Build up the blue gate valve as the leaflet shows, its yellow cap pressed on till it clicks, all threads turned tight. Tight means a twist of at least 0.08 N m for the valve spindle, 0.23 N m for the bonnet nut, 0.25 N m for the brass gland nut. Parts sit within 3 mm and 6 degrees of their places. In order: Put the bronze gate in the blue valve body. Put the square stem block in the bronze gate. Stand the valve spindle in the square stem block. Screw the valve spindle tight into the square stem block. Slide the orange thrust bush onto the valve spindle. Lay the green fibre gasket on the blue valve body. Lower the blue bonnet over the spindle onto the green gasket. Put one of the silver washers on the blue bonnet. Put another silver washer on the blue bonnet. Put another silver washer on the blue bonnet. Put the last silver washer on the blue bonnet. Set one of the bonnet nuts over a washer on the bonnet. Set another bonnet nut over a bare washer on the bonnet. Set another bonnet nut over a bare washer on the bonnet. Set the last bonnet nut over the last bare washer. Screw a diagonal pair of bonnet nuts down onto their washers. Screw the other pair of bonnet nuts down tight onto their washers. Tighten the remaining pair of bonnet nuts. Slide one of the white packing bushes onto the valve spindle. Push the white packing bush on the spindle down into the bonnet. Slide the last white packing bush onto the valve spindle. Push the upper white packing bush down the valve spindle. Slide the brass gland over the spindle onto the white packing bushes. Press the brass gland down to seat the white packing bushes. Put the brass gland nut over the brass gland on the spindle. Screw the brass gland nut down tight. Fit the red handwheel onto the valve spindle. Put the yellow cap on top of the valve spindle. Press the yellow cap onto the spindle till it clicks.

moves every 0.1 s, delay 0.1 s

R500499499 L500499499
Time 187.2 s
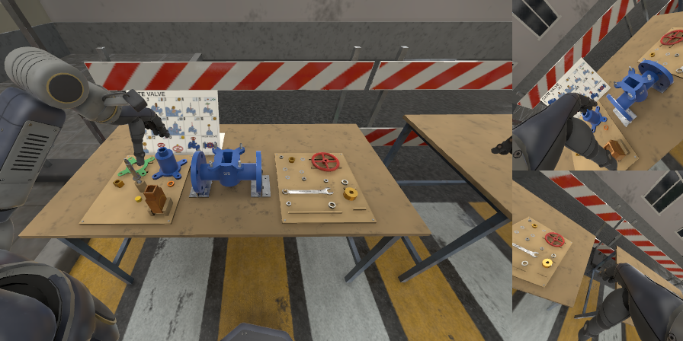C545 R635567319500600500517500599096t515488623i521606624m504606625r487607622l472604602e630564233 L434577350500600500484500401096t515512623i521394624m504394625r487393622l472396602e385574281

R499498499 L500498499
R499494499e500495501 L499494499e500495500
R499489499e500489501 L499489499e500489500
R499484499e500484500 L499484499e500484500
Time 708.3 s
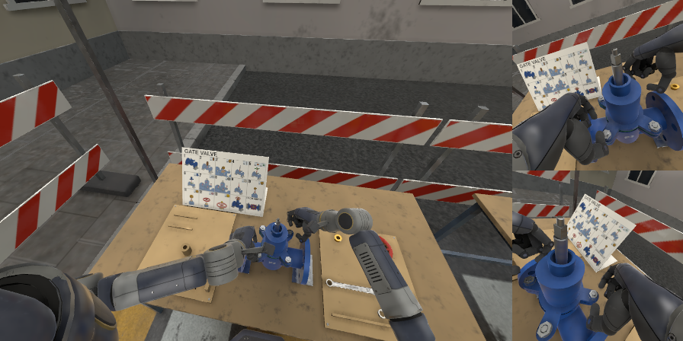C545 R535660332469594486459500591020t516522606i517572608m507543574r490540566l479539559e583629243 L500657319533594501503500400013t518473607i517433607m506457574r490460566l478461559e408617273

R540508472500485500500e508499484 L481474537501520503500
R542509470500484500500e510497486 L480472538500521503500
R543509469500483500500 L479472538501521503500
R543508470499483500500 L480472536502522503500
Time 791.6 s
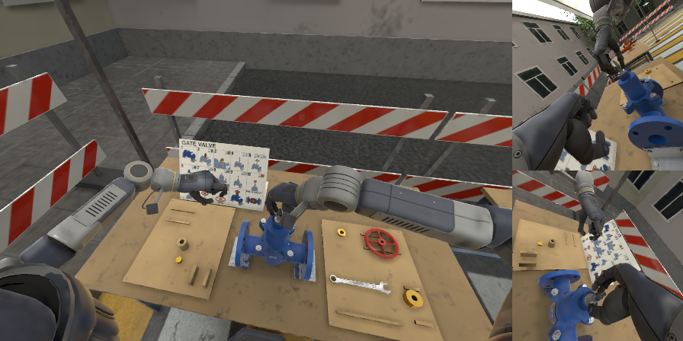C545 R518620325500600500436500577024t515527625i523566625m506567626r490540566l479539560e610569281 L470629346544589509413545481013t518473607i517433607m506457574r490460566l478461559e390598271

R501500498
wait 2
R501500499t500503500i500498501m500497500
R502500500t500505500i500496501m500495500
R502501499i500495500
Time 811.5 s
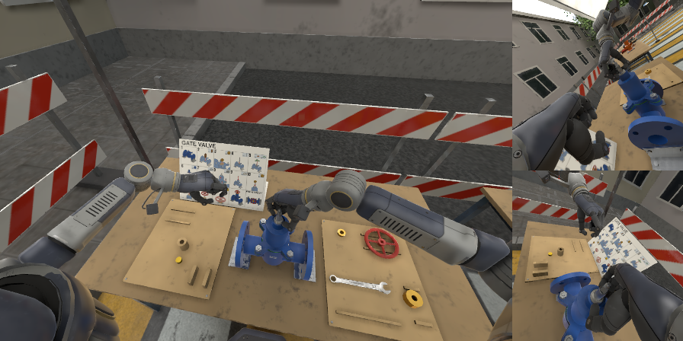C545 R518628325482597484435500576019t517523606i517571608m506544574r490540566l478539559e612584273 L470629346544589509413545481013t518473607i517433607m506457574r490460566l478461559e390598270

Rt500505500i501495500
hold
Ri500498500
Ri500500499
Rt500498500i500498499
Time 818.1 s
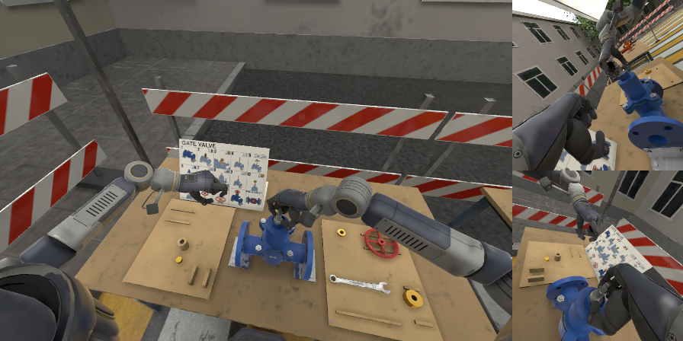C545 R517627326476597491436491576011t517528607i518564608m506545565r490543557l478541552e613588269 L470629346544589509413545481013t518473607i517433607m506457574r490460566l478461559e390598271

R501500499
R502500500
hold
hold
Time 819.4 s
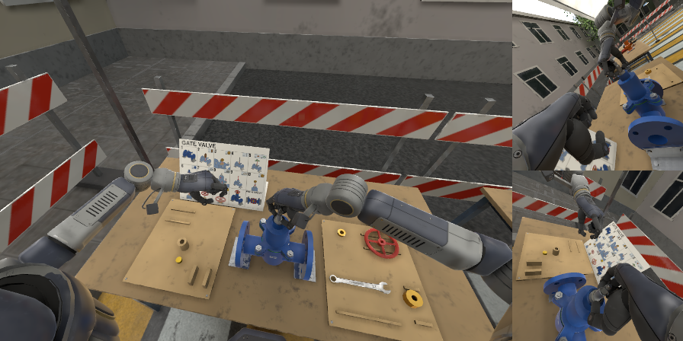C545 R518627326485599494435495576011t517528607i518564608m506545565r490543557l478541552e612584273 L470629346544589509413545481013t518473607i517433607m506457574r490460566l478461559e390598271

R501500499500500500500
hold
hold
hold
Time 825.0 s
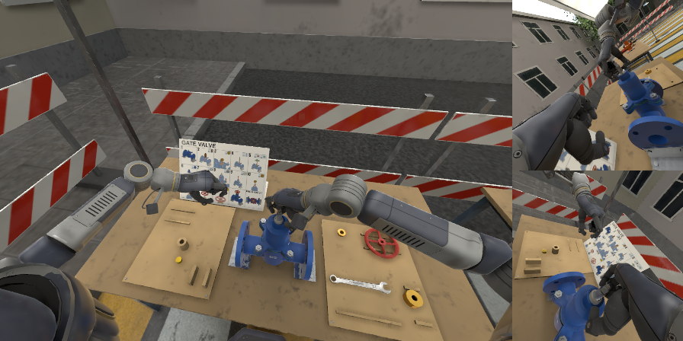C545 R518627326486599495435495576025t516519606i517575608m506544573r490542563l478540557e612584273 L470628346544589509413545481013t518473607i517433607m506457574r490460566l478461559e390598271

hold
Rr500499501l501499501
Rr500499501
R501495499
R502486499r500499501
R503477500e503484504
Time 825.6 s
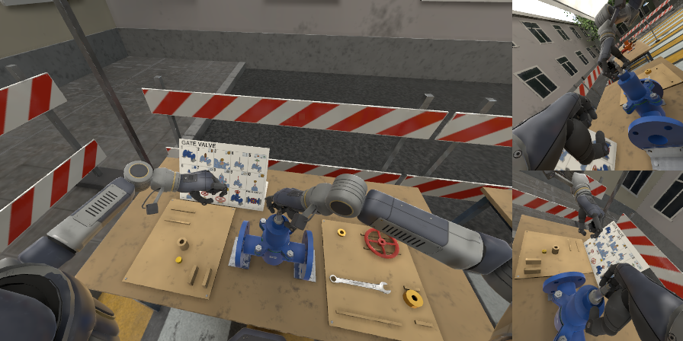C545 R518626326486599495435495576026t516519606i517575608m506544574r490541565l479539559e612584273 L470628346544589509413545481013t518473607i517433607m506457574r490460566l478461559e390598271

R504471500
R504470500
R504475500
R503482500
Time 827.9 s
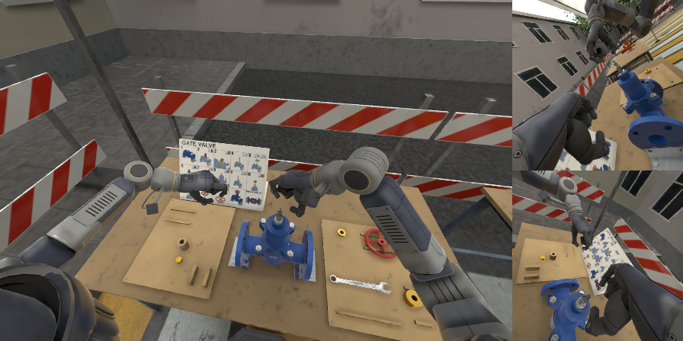C545 R520610327486599494435495576026t516519606i517575608m506544574r490540566l479539559e593609273 L470628346544589509413545481013t518473607i517433607m506457574r490460566l478461559e390598271

hold
hold
R509507501500502500500t500499500i499501499
R518515504499505501500
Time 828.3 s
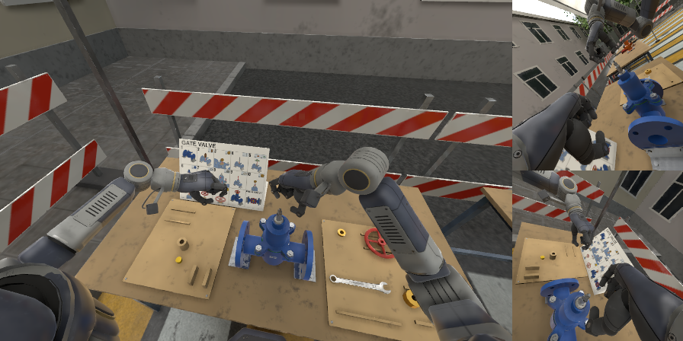C545 R520610327486599495435495576026t516519606i517575608m506544574r490540566l479539559e592610273 L470628346544589509413545481013t518473607i517433607m506457574r490460566l478461559e390598271

R528523508498508502500i500501500
R535530510498510502500
R538534511498510502500
R540535512498510502500
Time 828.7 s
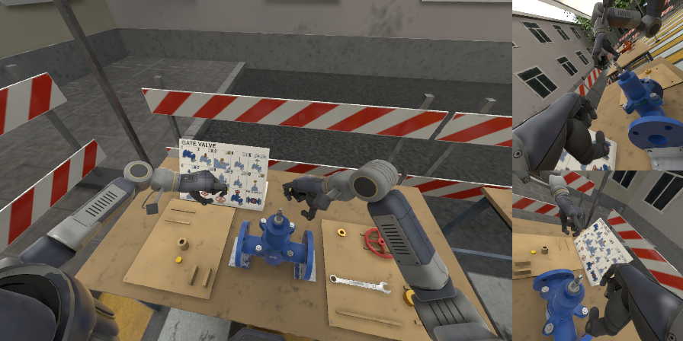C545 R532620330483598494444496583027t516518606i516576608m506544574r490540566l479539559e593616262 L470628346544589509413545481013t518473607i517433607m506457574r490460566l478461559e390598271

R541535512498511502500
R540534512498512502500
R540534512498511502500
R540535512498511502500
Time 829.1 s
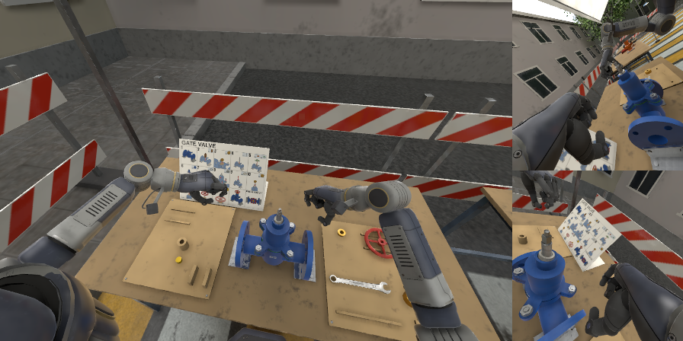C545 R549636336478597493459497591027t516518606i516576608m506544574r490540566l479539559e591623251 L470628346544589509413545481013t518473607i517433607m506457574r490460566l478461559e390598271

R540535512499511503500
R540534512499511503500e500502492
R540534511499512503500e502500496
R540534511499512502500
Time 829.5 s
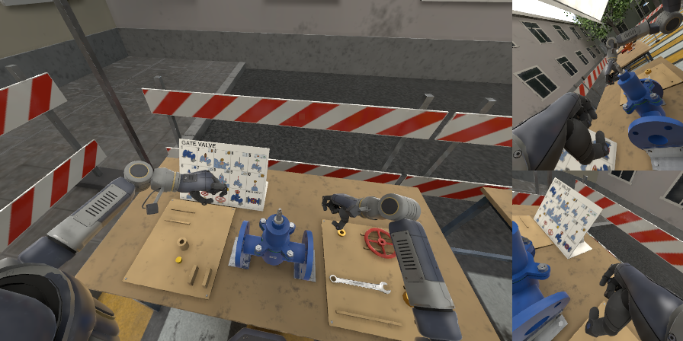C545 R567651342473596495475498597027t516518606i516576608m506544574r490540566l479539559e589625246 L470628346544589509413545481013t518473607i517433607m506457574r490460566l478461559e390598271

R539535511499511502500
R538536512499511502500
R532539510500509502500
R525541507500507502500
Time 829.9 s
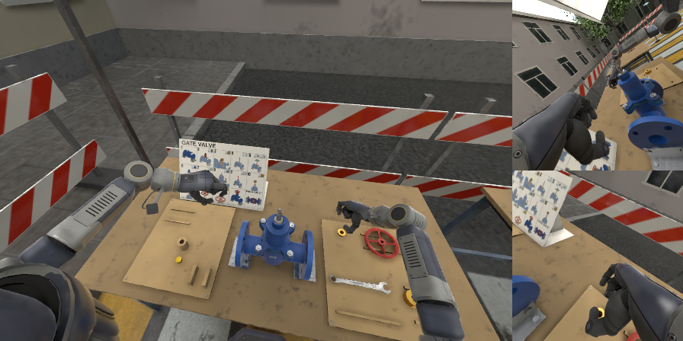C545 R584668348468595497492500600027t516518606i516576608m506544574r490540566l479539559e590625247 L470628346544589509413545481013t518473607i517433607m506457574r490460566l478461559e390598271

R515537504500505501500
R507529501
R502517500
R500507499
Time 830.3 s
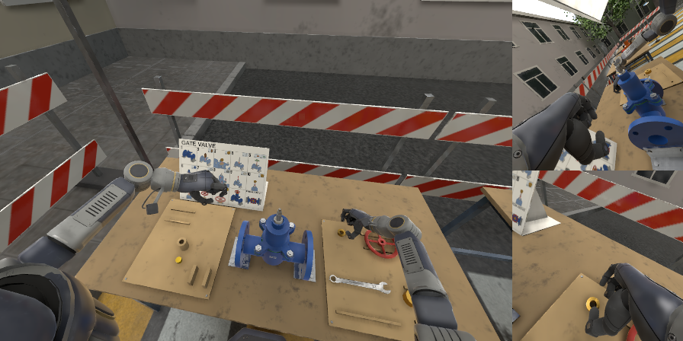C545 R591684350466594500499500600027t516518606i516576608m506544574r490540566l479539559e589624251 L470628346544589509413545481013t518473607i517433607m506457574r490460566l478461559e390598270

R500502499
hold
hold
hold
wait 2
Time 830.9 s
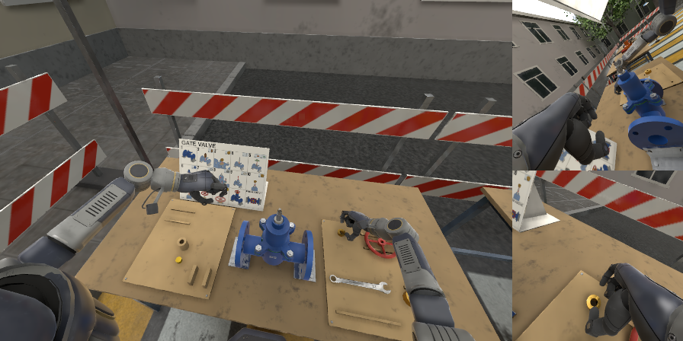C545 R592686350466594500500500600027t516518606i516576608m506544574r490540566l479539559e589624251 L470628346544589509413545481013t518473607i517433607m506457574r490460566l478461559e390598271

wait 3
R499510498
R500520498
R500518498
R500511499
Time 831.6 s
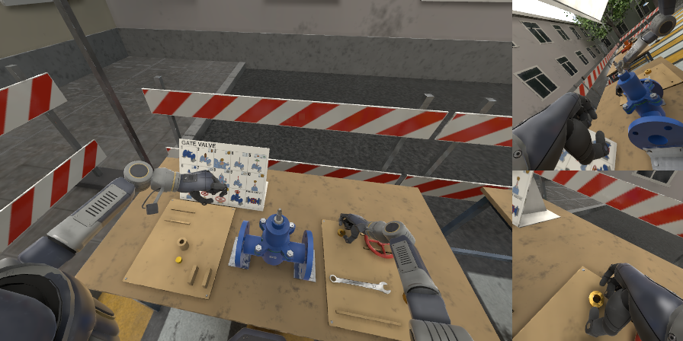C545 R591692350466594500499500600027t516518606i516576608m506544574r490540566l479539559e588624253 L470628346544589509413545481013t518473607i517433607m506457574r490460566l478461559e390598271

R500506499
R500503499
R500501499
hold
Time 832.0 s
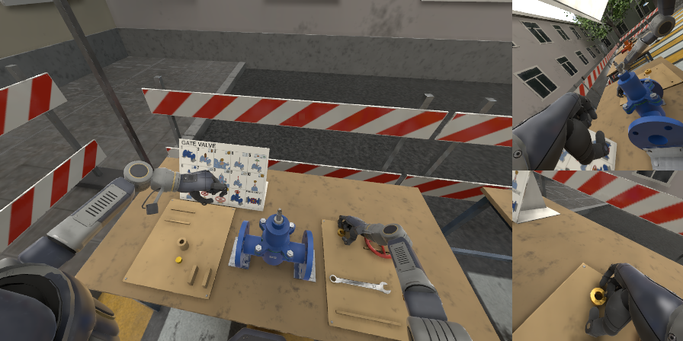C545 R591695350466594500499500600027t516518606i516576608m506544574r490540566l479539559e588624254 L470628346544589509413545481013t518473607i517433607m506457574r490460566l478461559e390598271

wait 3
Rt501505500i501495500
hold
Ri500495500
Ri500495500
Rt500501500i500495500
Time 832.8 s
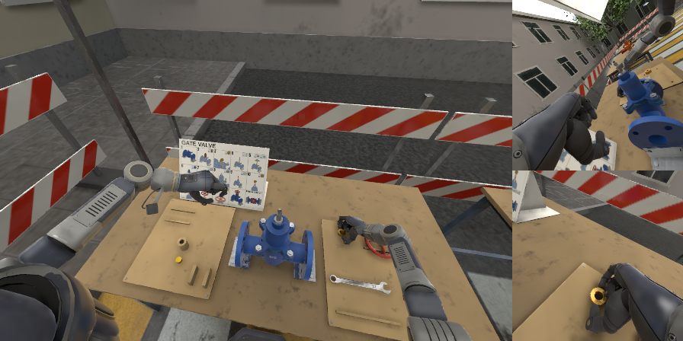C545 R591695350466594500499500600020t517522606i517571608m506544574r490540566l479539559e588624254 L470628346544589509413545481013t518473607i517433607m506457574r490460566l478461559e390598271

Rt500498500i501495500
Ri500499500
Rt500502499i500499499r500500499
Rt500505499i500497498m500500497r500500497l500500497
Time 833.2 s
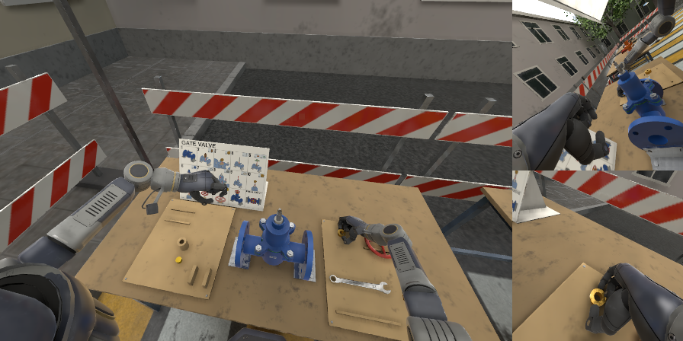C545 R591695350466594500500500600019t517521606i517567608m506544574r490540566l479539559e588624254 L470628346544589509413545481013t518473607i517433607m506457574r490460566l478461559e390598271

Rt500506499i501496498l501500497
Ri501495498m500500497r500500497
Ri501495499m500500497r500500497l501501498
R500499499t500504499m500500497l501500498
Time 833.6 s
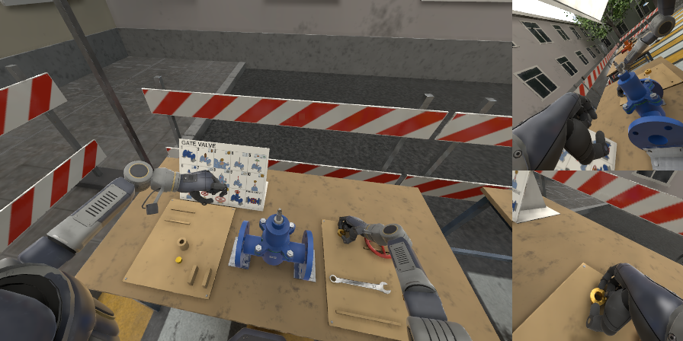C545 R591695350466594500500500600016t517524606i518566607m506544571r490540563l479539557e588624254 L470628346544589509413545481013t518473607i517433607m506457574r490460566l478461559e390598271

R500497499m500500497r500500497l500500498
R500495499m500500497r500500497l500500498
R500492499e504498498
R500488499m500500497r500501498l500501498
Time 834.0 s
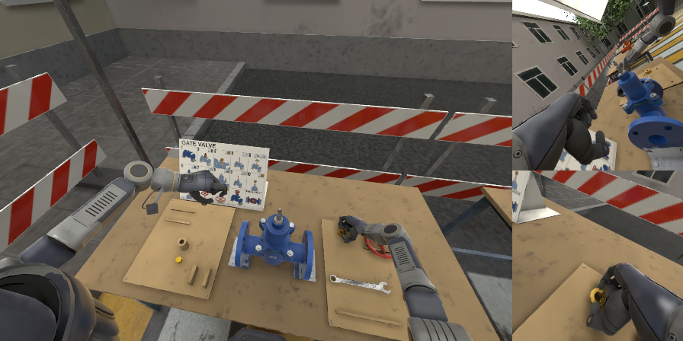C545 R591694350466594500500500600015t517525607i518566608m506544567r490540560l479540554e588624253 L470628346544589509413545481013t518473607i517433607m506457574r490460566l478461559e390598271

R500483499
R500483499
R500484499m500501498r500501498l500501499
R500489499
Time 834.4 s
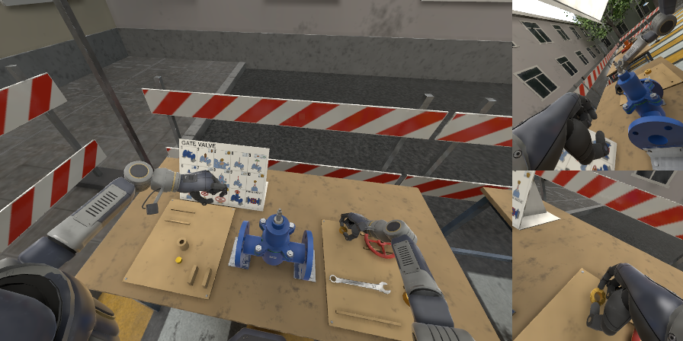C545 R591688350466594500500500600014t517526607i518566608m506544564r490541558l479541552e589624251 L470629346544589509413545481013t518473607i517433607m506457574r490460566l478461559e390598271

R500495499
Rr499502499
R500499499
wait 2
R493490497500498500500
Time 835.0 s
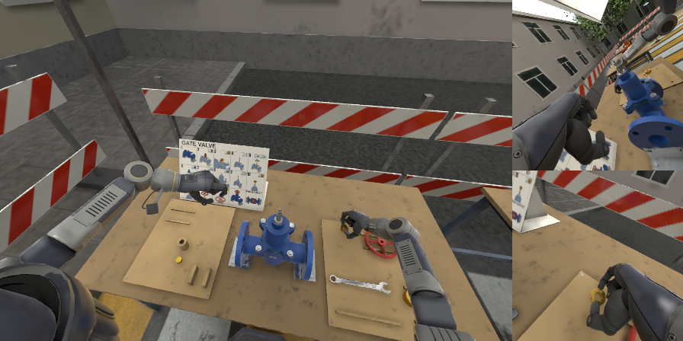C545 R591685349466594500500500600015t517526607i518566608m506545563r490543556l478542551e590624250 L470629346544589509413545481013t518473607i517433607m506457574r490460566l478461559e390598271

R486479495500495500500
R480469493500492500500
R475462492500490500500
R472458491500488500500e506498497
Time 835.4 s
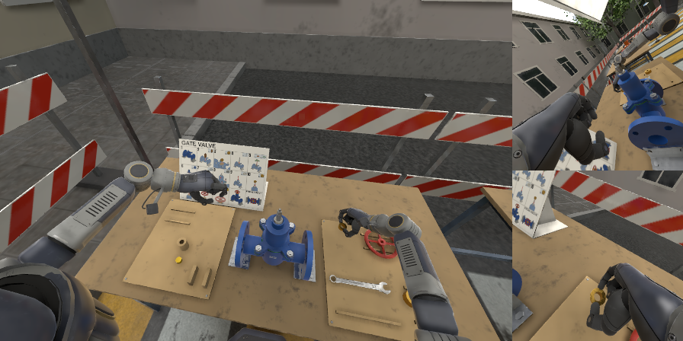C545 R586677348466594498492500600015t517526607i518566608m506545563r490543556l478542551e589625248 L470629346544589509413545481013t518473607i517433607m506457574r490460566l478461559e390598270

R471456490500488501500e508496500
R471455490500488501500e507495504
R471456490500488501500e508493508
R470457490499487500500
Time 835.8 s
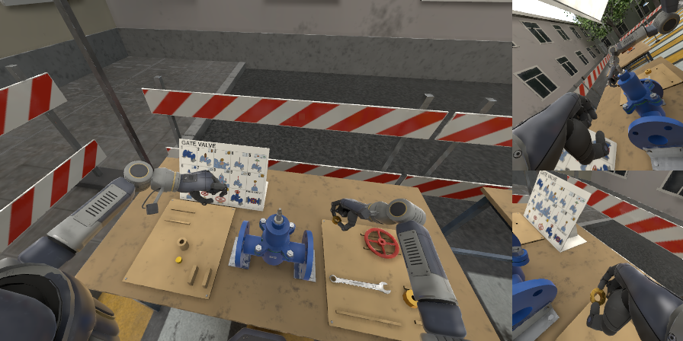C545 R573657344467594492475499597015t517526607i518566608m506545563r490543556l478542551e591624247 L470628346544589509413545481013t518473607i517433607m506457574r490460566l478461559e390598271

R469456490499487500500
R468457489500487501500
R466459488500487501500
R464462488500486500500
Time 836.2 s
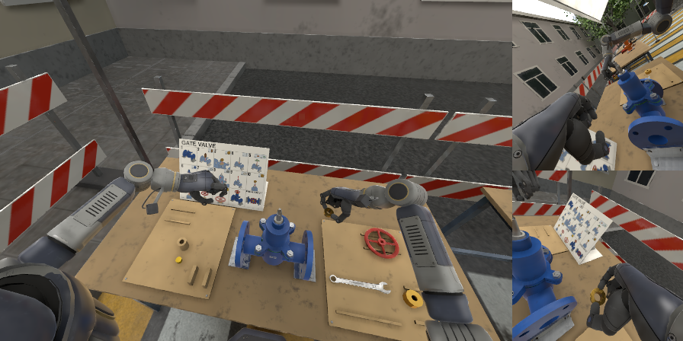C545 R560638339470594485456500590015t517526607i518566608m506545563r490543556l478542551e595620253 L470628346544589509413545481013t518473607i517433607m506457574r490460566l478461559e390598271

R463463488500485500500
R461465487500484501500e504482526
R459467486500483501500e502481528
R458469486500483501500
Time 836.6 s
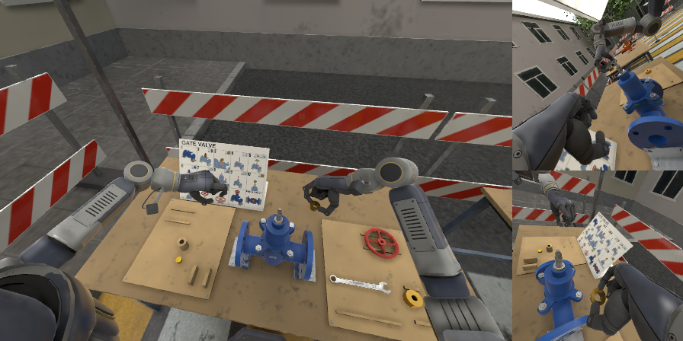C545 R543622334474594479437500578015t517526607i518566608m506545563r490543556l478542551e597613263 L470629346544589509413545481013t518473607i517433607m506457574r490460566l478461559e390598271

R458470486499483501500
R461473487500484500500
R465478488500486500500
R475494491500490501500
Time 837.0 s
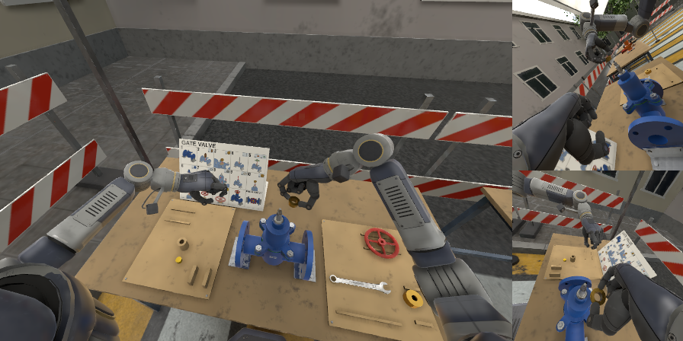C545 R525609328481594473419500559015t517526607i518566608m506545563r490543556l478542551e594605277 L470628346544589509413545481013t518473607i517433607m506457574r490460566l478461559e390598270

R486509494500494501500
R494511496
R500507498
hold
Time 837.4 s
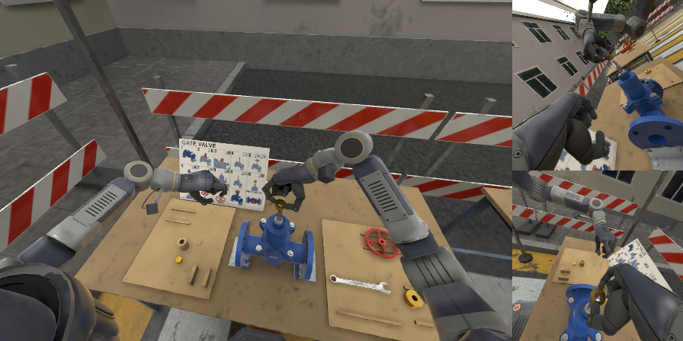C545 R517610325483594470413500550015t517526607i518566608m506545563r490543556l478542551e590605280 L470628346544589509413545481013t518473607i517433607m506457574r490460566l478461559e390598270

hold
hold
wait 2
Rt501503498
hold
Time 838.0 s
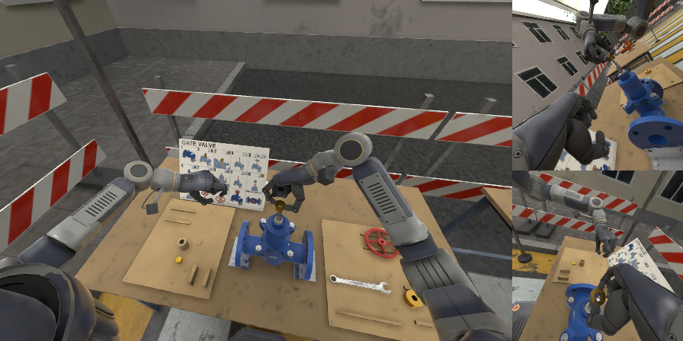C545 R517610325483594471413500550015t517526607i518566608m506545563r490543556l478542551e590605279 L470628346544589509413545481013t518473607i517433607m506457574r490460566l478461559e390598270

hold
hold
R501500498
hold
hold
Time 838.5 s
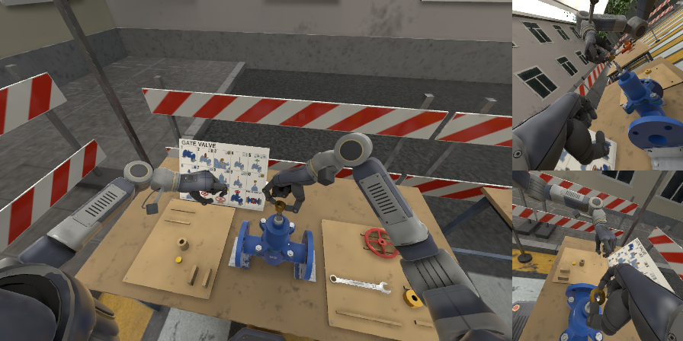C545 R517611325483594471413500550015t518526607i518566608m506545563r490543556l478542551e590605279 L470628346544589509413545481013t518473607i517433607m506457574r490460566l478461559e390598270

R501499499
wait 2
R501503499501500496500
R501507499501500493500
R501509499501500495500
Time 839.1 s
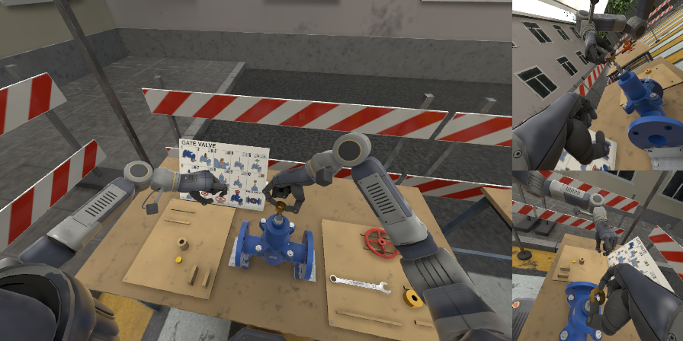C545 R517612325487595471413503550015t518526607i518566608m506545563r490543556l478542551e590605279 L470628346544589509413545481013t518473607i517433607m506457574r490460566l478461559e390598270

R500510499e502501497
R500509499
R501507499
R501505498
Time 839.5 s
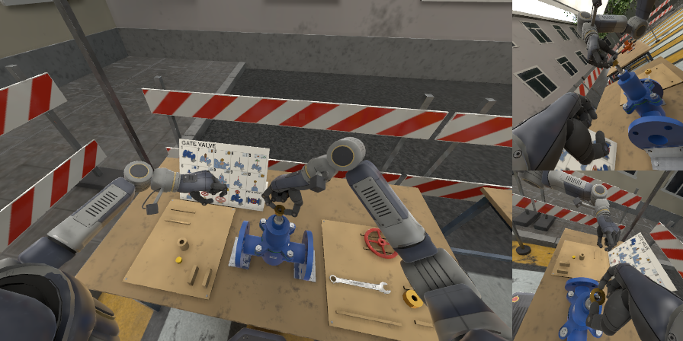C545 R517616325489595472413505550015t518526607i518566608m506545563r490543556l478542551e591605279 L470629346544589509413545481013t518473607i517433607m506457574r490460566l478461559e390598270

R501504499
R501503499
R500504499
R500507499
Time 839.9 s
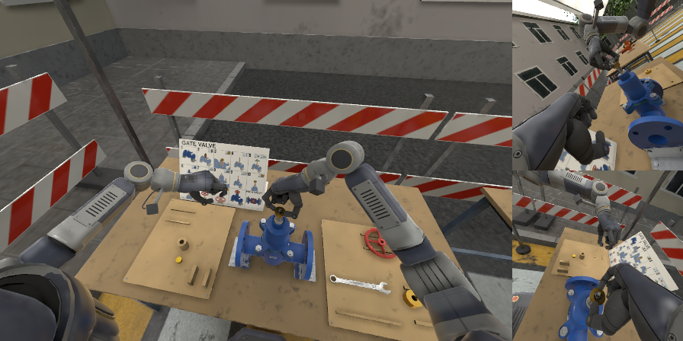C545 R518618325489595472413505550015t518526607i518566608m506545563r490543556l478542551e590606278 L470629346544589509413545481013t518473607i517433607m506457574r490460566l478461559e390598270

R500509499
R500508499
R500507499
R500506499
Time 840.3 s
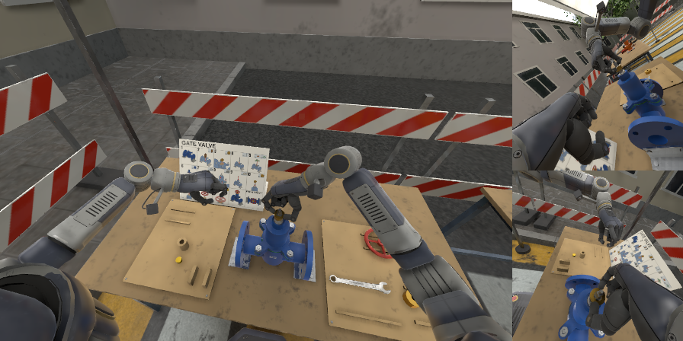C545 R517622325489595472413505550015t518526607i518566608m506545563r490543556l478542551e590608276 L470629346544589509413545481013t518473607i517433607m506457574r490460566l478461559e390598271

R500504499
R500502499t498503497i500496499
R500501499
hold
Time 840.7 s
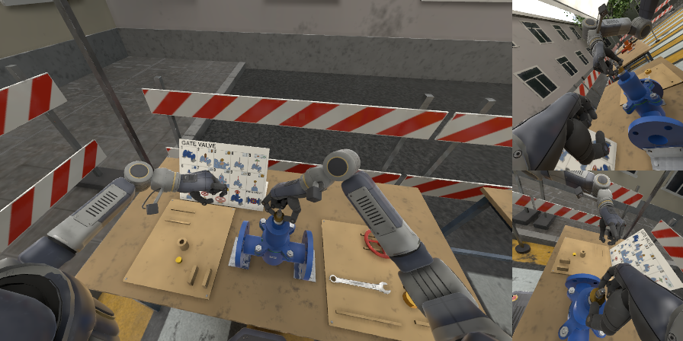C545 R517624325489595472413505550015t518526607i517566608m506545563r490543556l478542551e590609276 L470629346544589509413545481013t518473607i517433607m506457574r490460566l478461559e390598271

hold
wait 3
Rt499502499i500498499
Rt499500500i500499500
Rt500498500i500501500
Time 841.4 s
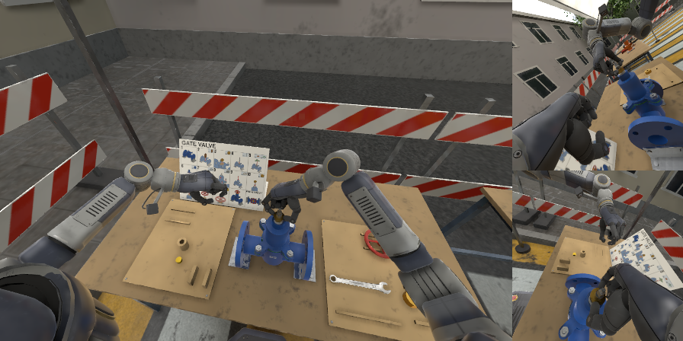C545 R517624325489595472413505550015t518526606i517567608m506545563r490543556l478542551e590609276 L470629346544589509413545481013t518473607i517433607m506457574r490460566l478461559e390598271

Rt500497500i500503500
Rt500496500i500504500
Rt499493501i499509500m500499503r500499502l500499502
Rt498493500i499508499m500499507r501497503l500499504
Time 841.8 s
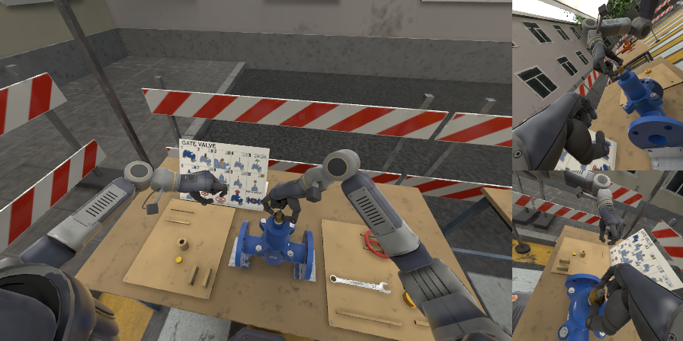C545 R517624325489595472414505550020t518523606i517570608m506545563r490543556l478542551e590609275 L470629346544589509413545481013t518473607i517433607m506457574r490460566l478461559e390598270

Rt499496500m500498507r500498506l500499503
Rm500500506r500499504l501499505
Rm500500505
R501496499r500500502l501499504
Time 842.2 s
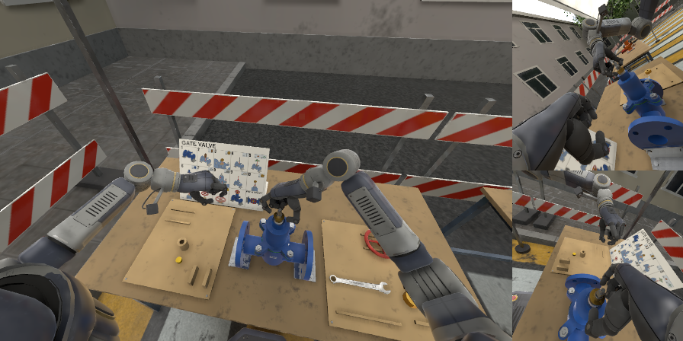C545 R517624325489595472413505550029t516517607i516578607m506543570r490540561l478540555e590609275 L470629346544589509413545481013t518473607i517433607m506457574r490460566l478461559e390598270

R501488499r500500502l500500502
R500484498500501500500m500500501r500500502
R500487498500503500500r500500502l500500501
R501491499501507500500r500500502
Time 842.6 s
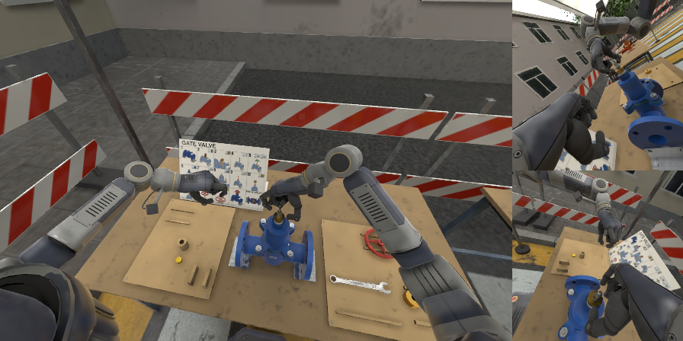C545 R517620325489595472414505550029t517517607i516578607m506543574r490540564l478539559e590608277 L470629346544589509413545481013t518473607i517433607m506457574r490460566l478461559e390598270

R502493499502511500500
R502492498503515500500r500500501
R502491497504519500500e505505491
R502491497504519500500e505504492
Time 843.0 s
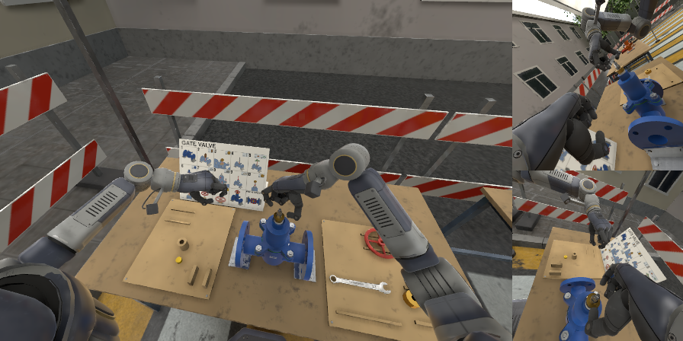C545 R517616325485596477423504564029t517517607i516578607m506543574r490540566l478539560e591609275 L470629346544589509413545481013t518473607i517433607m506457574r490460566l478461559e390598270

R501492498503516500500
R501495498502511500500
R501498499501506500500
R501499499
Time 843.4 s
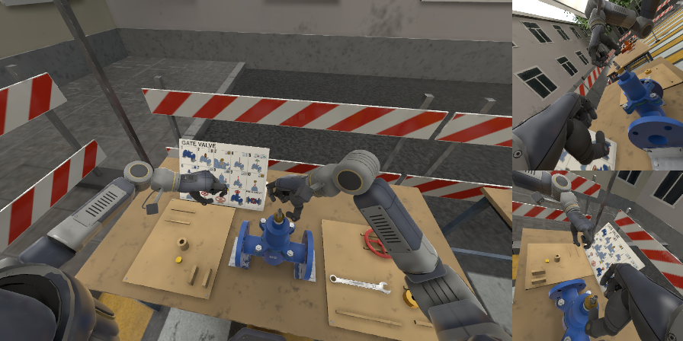C545 R518613325480597485441500581029t517517607i516578607m506543574r490540566l478539560e592610273 L470629346544589509413545481013t518473607i517433607m506457574r490460566l478461559e390598271

hold
R500499498
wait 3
Rt500499501i500501502m500500501
Rt501495508i500507510m499501511
Rt501487515i502517516m498511532
